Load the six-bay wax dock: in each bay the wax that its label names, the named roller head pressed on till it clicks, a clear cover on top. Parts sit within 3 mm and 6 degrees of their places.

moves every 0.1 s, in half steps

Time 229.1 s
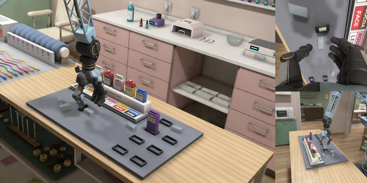C527 R455695596503600502576497565057t500459676i530538678m500539678r470539678e426522552

hold
R500512500500494500500t500502500i500498500m500498500r500498500
R500526500500490500500t500505500i500495500m500495500r500495500
R502534501500488500500m500495500r500495500
R502536501500490500500t500505500i500495500m500495500r500495500
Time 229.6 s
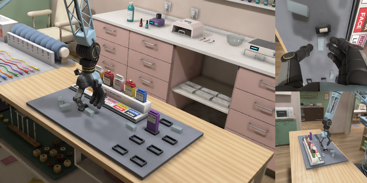C527 R455700596502600502572497569050t500462676i530535678m500535678r470535678e428525553

R500532500t500505500i500495500m500495500r500495500
R500528500t500505500m500495500r500496500
R500520500t500508498i500496499m500495499r500496499
R500512500t500501500i500499500m500499500r500499500
Rt500504499i500498499m500497499r500497499
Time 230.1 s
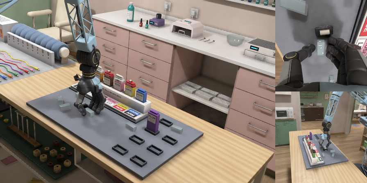C527 R455706596502600502571497571036t500469675i530529677m500529678r470529678e430530556

Rt500499501i500500501m500501501r500500501
Rm500501500
hold
Rt500501501i500498500m500498500r500498500
Rt500504500i500495499m500494500r500494499
Rt500508500i500492500m500491500r500491500
Rt500511500i500490500m500490500r500494500
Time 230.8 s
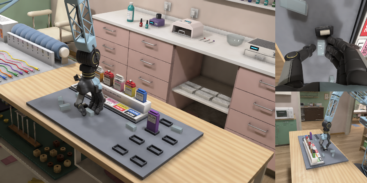C527 R455706596502600502571497571029t500472676i530525678m500525678r470524678e430530556

Rt500505500i500495500m500495500r500495500
Rt500505500i500495500m500496500r500495500
Rt500504498i500499499m500498499r500498499
Rt500508496i500497498m500496498r500497498
Rt500512495i500496498m500494497r500495498
